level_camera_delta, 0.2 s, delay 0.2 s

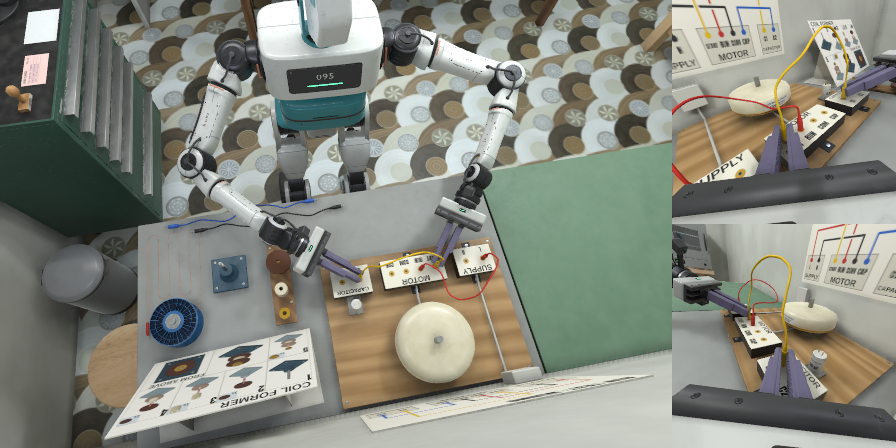R 68 1067 271, 87 31 -39, -40 0 -91, 10. L 296 1065 314, -42 33 -85, -89 1 45, 10. Base. Camera 1135, 1 93 37, 100 -1 0

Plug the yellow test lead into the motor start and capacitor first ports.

R500526500501500501490 L500525500501500500490 B500500500
